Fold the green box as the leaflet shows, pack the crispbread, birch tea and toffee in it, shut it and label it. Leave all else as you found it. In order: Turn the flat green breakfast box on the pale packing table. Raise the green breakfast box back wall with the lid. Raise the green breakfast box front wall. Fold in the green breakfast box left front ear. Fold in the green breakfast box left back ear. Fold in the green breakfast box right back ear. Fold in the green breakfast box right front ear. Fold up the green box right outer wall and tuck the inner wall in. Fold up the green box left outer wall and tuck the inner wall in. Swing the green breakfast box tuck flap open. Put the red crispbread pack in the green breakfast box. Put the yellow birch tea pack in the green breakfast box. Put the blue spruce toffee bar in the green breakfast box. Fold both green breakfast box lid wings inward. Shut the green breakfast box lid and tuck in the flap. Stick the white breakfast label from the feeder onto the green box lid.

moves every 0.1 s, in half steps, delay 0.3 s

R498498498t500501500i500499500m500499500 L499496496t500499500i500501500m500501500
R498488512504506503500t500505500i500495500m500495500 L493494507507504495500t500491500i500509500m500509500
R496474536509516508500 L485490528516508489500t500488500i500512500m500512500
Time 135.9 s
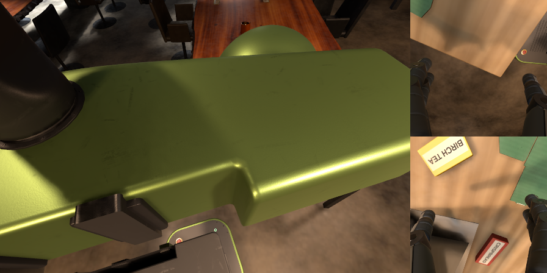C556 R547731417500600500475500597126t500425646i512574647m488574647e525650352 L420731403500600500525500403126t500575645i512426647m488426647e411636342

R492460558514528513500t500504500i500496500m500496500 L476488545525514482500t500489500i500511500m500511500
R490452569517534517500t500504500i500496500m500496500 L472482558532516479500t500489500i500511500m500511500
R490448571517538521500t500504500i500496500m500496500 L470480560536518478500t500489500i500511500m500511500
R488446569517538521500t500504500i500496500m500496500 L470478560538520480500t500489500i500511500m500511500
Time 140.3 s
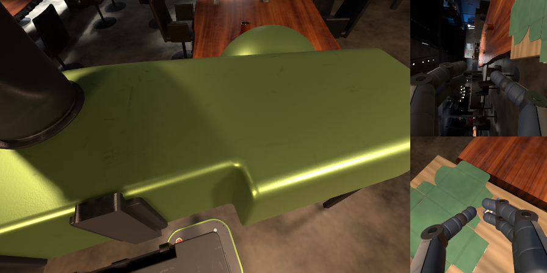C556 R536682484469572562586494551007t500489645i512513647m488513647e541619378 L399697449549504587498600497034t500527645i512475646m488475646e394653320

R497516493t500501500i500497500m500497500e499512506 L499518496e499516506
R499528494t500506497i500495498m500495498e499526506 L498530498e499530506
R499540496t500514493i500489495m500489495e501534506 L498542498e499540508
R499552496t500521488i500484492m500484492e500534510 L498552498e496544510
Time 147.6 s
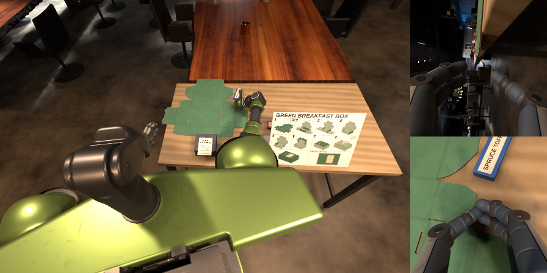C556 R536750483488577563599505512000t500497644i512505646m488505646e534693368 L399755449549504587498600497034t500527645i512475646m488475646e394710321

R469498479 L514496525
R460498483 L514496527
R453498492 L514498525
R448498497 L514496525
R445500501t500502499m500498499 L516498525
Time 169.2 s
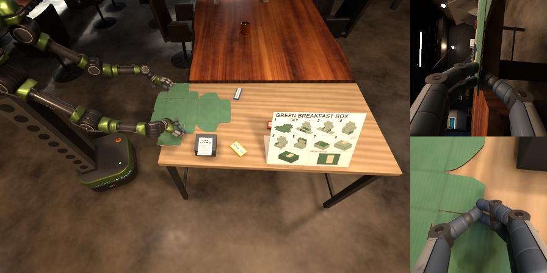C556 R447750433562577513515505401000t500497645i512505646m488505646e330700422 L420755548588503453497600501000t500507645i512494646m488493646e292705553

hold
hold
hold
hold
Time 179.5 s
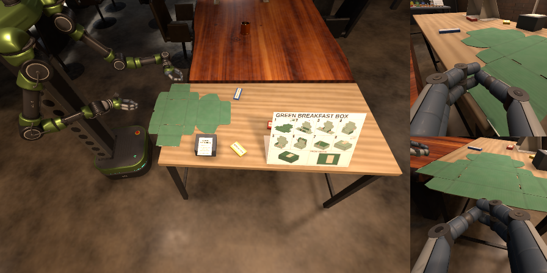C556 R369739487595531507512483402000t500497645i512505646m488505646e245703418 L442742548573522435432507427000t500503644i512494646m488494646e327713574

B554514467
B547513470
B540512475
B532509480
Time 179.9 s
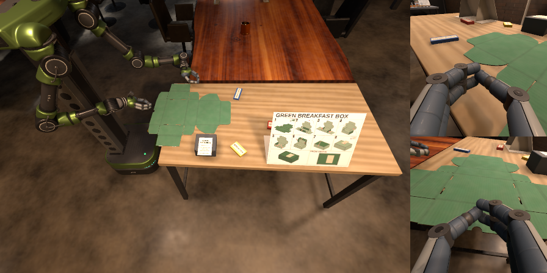C556 R394740484595532495500483401000t500497645i512505646m488505646e265703432 L475742536564522427424507435000t500503644i512494646m488494646e368713575

B523506486
B513504492
L494496497500500500500
L494496499
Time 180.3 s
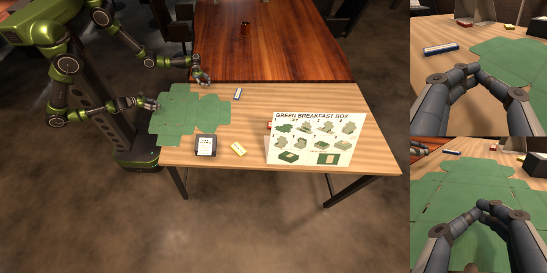C556 R406740482594532489495483402000t500497645i512505646m488505646e273702437 L490742529560522423420507440000t500503644i512494646m488494646e383713575

hold
hold
hold
hold
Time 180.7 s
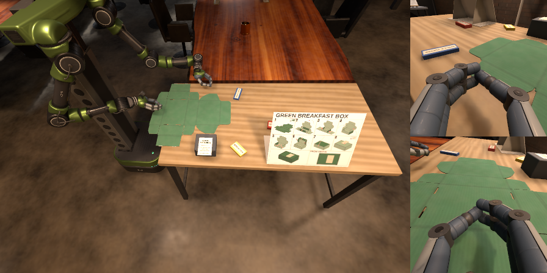C556 R407739482594531489494483402000t500497645i512505646m488505646e275702438 L491741527559522423420507441000t500503644i512494646m488494646e387713574

hold
hold
hold
hold
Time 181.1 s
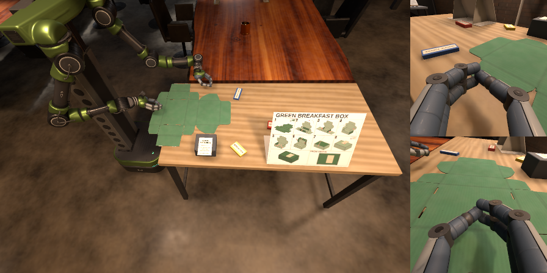C556 R408740482594531489494483402000t500497645i512505646m488505646e275703438 L491742527559523423420507441000t500503644i512494646m488494646e388713574

hold
hold
hold
hold
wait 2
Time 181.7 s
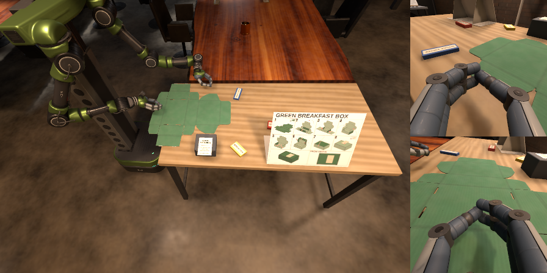C556 R407739482594531489494483402000t500497645i512505646m488505646e275703438 L491742527559523423420507441000t500503644i512494646m488494646e388713574

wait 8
R496522501 L491516507
R491544503500498498500 L484530511500498500500
R489558502 L484530511
R491558503
R494548501 L496506501
R498538502
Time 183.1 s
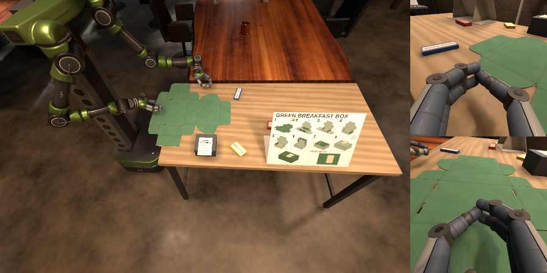C556 R407745482595531489494483402000t500497645i512505646m488505646e276703438 L490745529560523423420507440000t500503644i512494646m488494646e386714575

R500530500
R502528500
R500520500
L498498498
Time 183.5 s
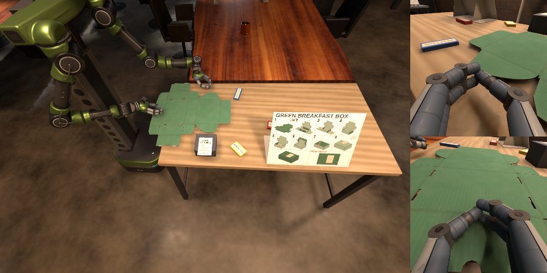C556 R406752482595530489494483402000t500497645i512505646m488505646e277704438 L489746529560523423420507440000t500503644i512494646m488494646e386714575

R498504500 L501498480500502500500
L505500458500504500500
L508500440500508500500
L509500435500508500500
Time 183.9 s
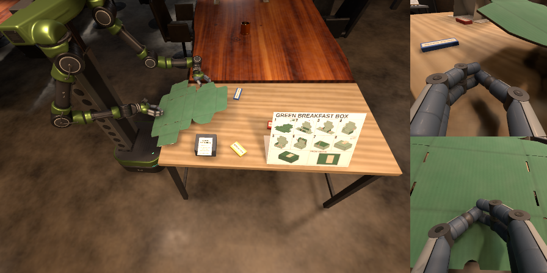C556 R406755482595531489494483402000t500497645i512505646m488505646e278705439 L489746528560523423420507440000t500503644i512494646m488494646e386714575

L509500435500508500500
R498498500 L506500438500508500500
R498486502 L503498456
R498472502
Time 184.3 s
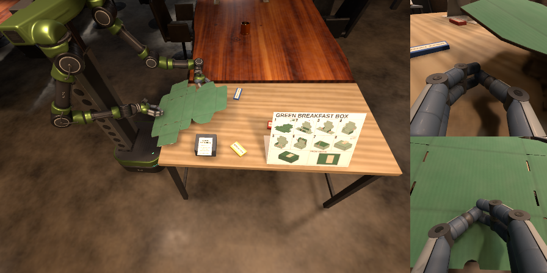C556 R406755482595531489494483402000t500497645i512505646m488505646e278705439 L491747518556523421418507444000t500503644i512494646m488494646e390711571

R502458500
R512452500
R543452497
R574462494
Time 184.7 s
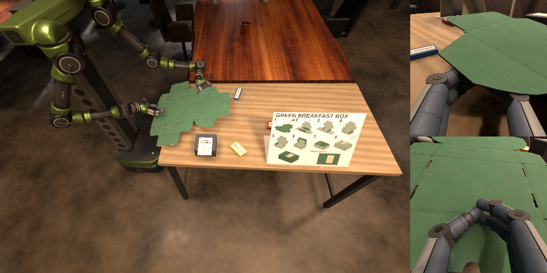C556 R406751482595531490495483402000t500497645i512505646m488505646e277704438 L492747512554523419416507446000t500503644i512494646m488494646e393710569

R591480491
R589500491
R560522492
R529536495
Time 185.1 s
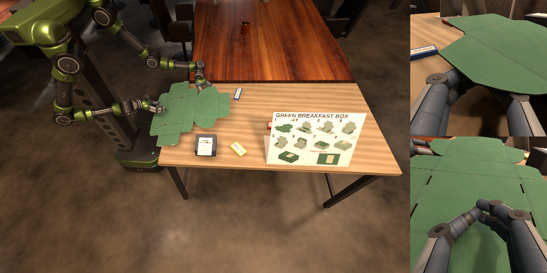C556 R416745481595531489494483402000t500497645i512505646m488505646e281709448 L492747512554523419416507446000t500503644i512494646m488494646e393710569

R506540499 L498498500
R498538500
R496534501
hold
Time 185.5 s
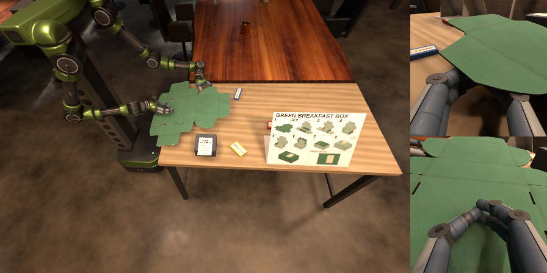C556 R424749480595530489494483402000t500497645i512505646m488505646e287713453 L492747512554523419416507446000t500503644i512494646m488494646e393710569

R496526499
hold
hold
L496490499506506489500
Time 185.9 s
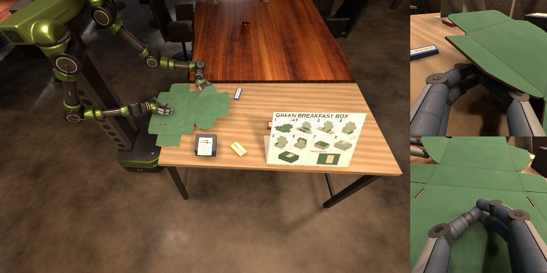C556 R425750480595528489494483402000t500497645i512505646m488506646e288713453 L491747512554522419416507446000t500503644i512494646m488494646e393710569

L490480500512510478500
L485474504515516468500
L481472503518516465500
L481470503518518463500
L481470503518518463500t500496498i500504498m500504498
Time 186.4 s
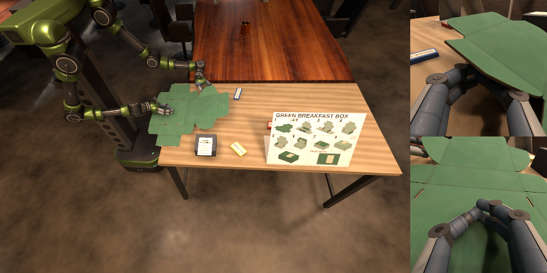C556 R425750480595528489494483402000t500497645i512505646m488506646e288713453 L491746513554521418416513448000t500502644i512494646m488494646e393710570

L481470503518520463500t500488493i500511495m500511495
L481472503516520462500t500480487i500518490m500517491
L480474501510524463500
L480478499504530466500i500516492
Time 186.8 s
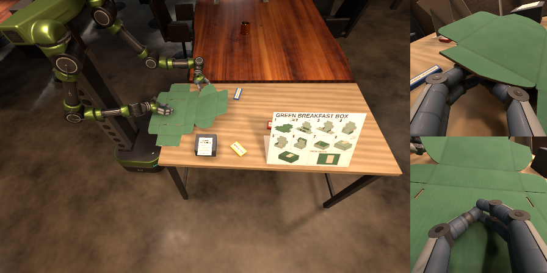C556 R425750480595528489494483402000t500497645i512505646m488506646e288713453 L488740513549518415417539461000t500502644i512493646m488494646e389712570

L482484497494534473500t500485490
L485488493487538480500
L485492491483540483500
L483490491481540483500
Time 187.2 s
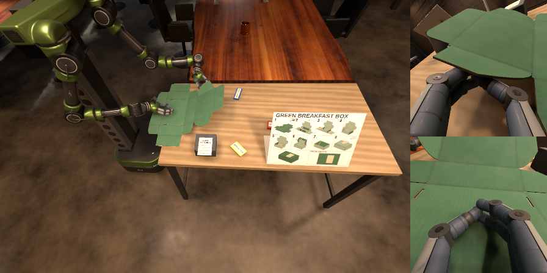C556 R425750480595528489494483402000t500497645i512505646m488506646e288713453 L485736514541515410422556473000t500498642i512495645m488496645e389712570

L479486492481536479500t500490494i500511495m500511495
L475482494484534473500t500496498i500506498m500505498
L472478497489528466500t500502501i500501500m500501500
L470474497492524460500t500504502i500499501m500498501
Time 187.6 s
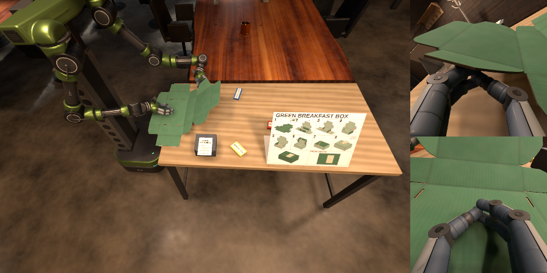C556 R425750480595528489494483402000t500497645i512505646m488506646e288713453 L481734513519501402425565486000t500498642i512496645m488496645e400705570

L468472499493520456500t500503501i500499500
L466470498493518456500
L466472498495516457500
L464472498495516457500m500499500
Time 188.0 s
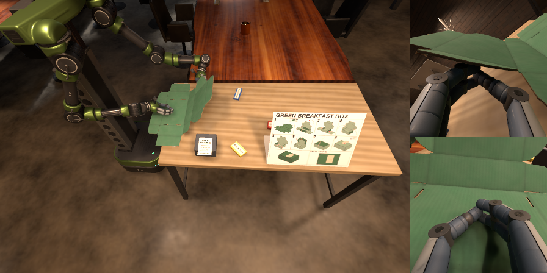C556 R425750480595528489494483402000t500497645i512505646m488506646e288713453 L476730513502492400438578493000t500502643i512494646m488495646e401704570

L462474500497518457500
L460476499499518455500
L455480501501518456500
L451482502503518456500
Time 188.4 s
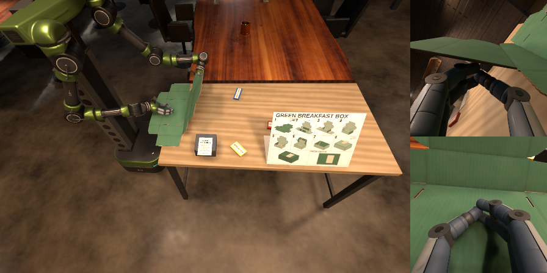C556 R425750480595528489494483402000t500497645i512505646m488506646e288713453 L470725513490490401459591495000t500502643i512493646m488494646e397707570

L449484502503518456500i500501500
L449486502503516456500
L447488503503516456500
L445490503505518458500
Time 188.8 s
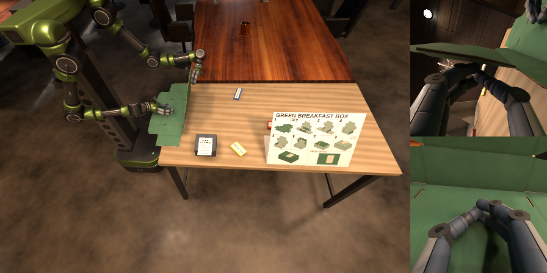C556 R425750480595528489494483402000t500497645i512505646m488506646e288713453 L464722514479494402480598498000t500502643i512493646m488494646e393710570

L439496504507518461500
L434502505508518463500
L432510505510518467500i500501500
L432516505511518469500
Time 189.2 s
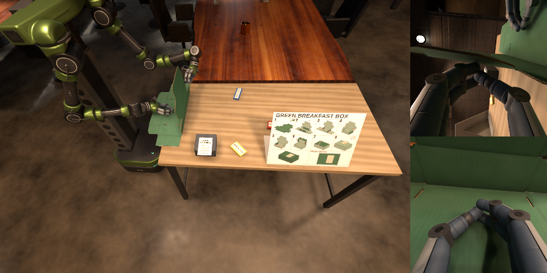C556 R425750480595528489494483402000t500497645i512505646m488506646e288713453 L453720514468505405509600502000t500502643i512494646m488494646e384715569

L433518503511516473500
L441518502510514475500
L484506499504512487500m500501500
L534492493500508500500
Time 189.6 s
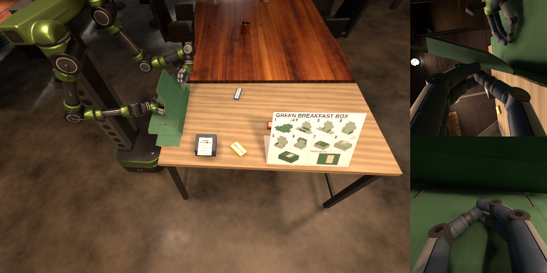C556 R425750480595528489494483402000t500497645i512505646m488506646e288713453 L443721515462515409527596505000t500503643i512494646m488494646e377718569

L573482490496506510500
L589482487497504516500
L594488485497506516500
L594500483499506516500
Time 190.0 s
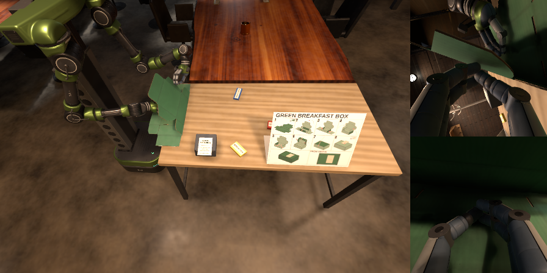C556 R425750480595528489494483402000t500497645i512505646m488506646e288714453 L438723516457522412536593506000t500503643i512494646m488494646e374719569

L589516478505506519500t500499500
L580530473511504522500
L556540467520498524500
L532548465528492525500
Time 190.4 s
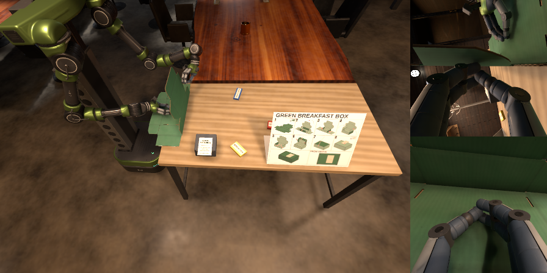C556 R425750480595528489494483402000t500497645i512505646m488506646e288713453 L455721513452516414527596503000t500503644i512494646m488494646e395708567

L514550464533488524500
L504550466531488523500
L490554474525494518500
L475556480518500511500
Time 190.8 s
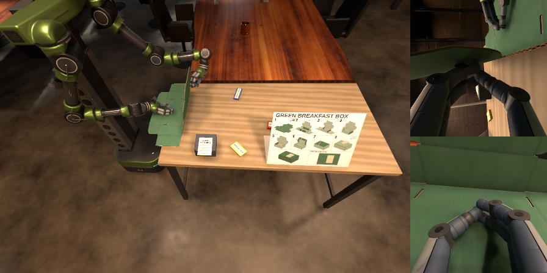C556 R425750480595528489494483402000t500497645i512505646m488506646e288713453 L464728508450519416512598514000t500503644i512494646m488494646e405700563

L462544486517506495500
L455526490518508479500
L455508492518510466500
L456496497516510462500t500499500
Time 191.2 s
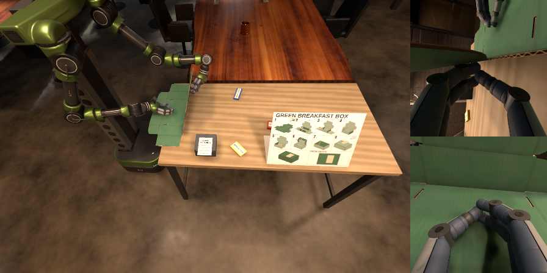C556 R425750480595528489494483402000t500497645i512505646m488506646e288713453 L463737504450525417502596528000t500503644i512494646m488494646e405700560

L458492497515512460500
L458494499515514460500
L456498499516514462500
L451504500518514465500
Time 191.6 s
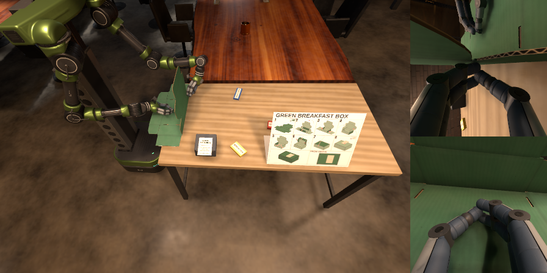C556 R425750480595528489494483402000t500497645i512505646m488506646e288713453 L455739503452543423521590537000t500503644i512494646m488494646e394709559

L447512501521512471500
L447518503520508479500
L461518502514504488500
hold
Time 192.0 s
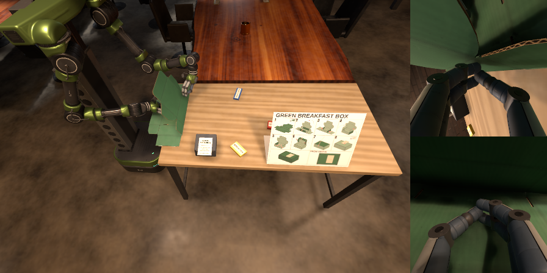C556 R425750480595528489494483402000t500497645i512505646m488506646e288713453 L448739503458560432544579543000t500503644i512495646m488494646e383714558

L490508500
hold
hold
hold
